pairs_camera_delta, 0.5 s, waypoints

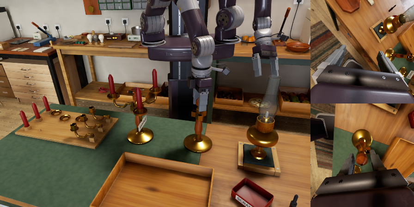R 170 3 872, 5 87 49, 19 47 -86, 48. L 482 -128 985, 6 100 -7, -91 2 -42, 94. Base. Camera 633, -5 -87 -49

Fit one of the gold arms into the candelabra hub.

R: position x=-2 y=-15 z=-7 rotation rx=-0.1 ry=+1.0 rz=+0.1 | L: position x=+0 y=+0 z=+0 rotation rx=+0.0 ry=+0.1 rz=-0.1 | base forward=+0 left=+0 turn_left=+0.0
